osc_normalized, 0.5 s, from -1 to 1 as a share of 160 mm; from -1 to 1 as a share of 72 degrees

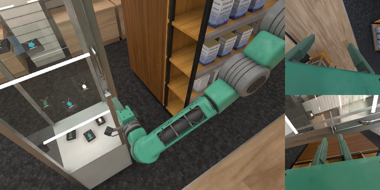R 214 -723 977, -57 -82 0, 0 0 100, 31. L 463 -70 1178, 5 -9 -99, -98 -21 -3, 104. Base. Camera 547 -409 1513, -57 -31 -76, -41 91 -6

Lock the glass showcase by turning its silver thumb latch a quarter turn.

[-0.099, -0.211, 0.008, 0.000, 0.007, 0.000, 0.60, 0.000, 0.000, 0.000, 0.000, 0.000, 0.000, -1.00, 0.000, 0.000, 0.000]
